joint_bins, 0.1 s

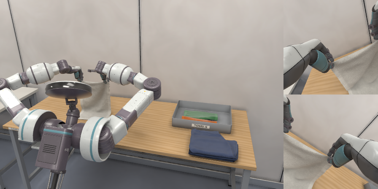R joints 146 25 -87 99 56 -75 74, 844 96 1101, 32 11 -94, 94 12 33, 2, tips 22 48 152, 30 70 154, 6 70 154. L joints -17 116 73 111 64 -63 62, 818 319 1103, 34 -4 -94, -93 -12 -34, 0, tips 23 -49 151, 30 -70 154, 6 -70 154. Torso joints 252. Base. Camera -904 -743 1799, 88 27 -40, 28 -96 -2

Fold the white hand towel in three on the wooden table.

128 128 128 129 126 128 129 0 128 128 128 128 128 128 128 128 128 129 128 128 128 129 128 128 0 128 128 128 128 128 128 128 128 128 128 128 128 128
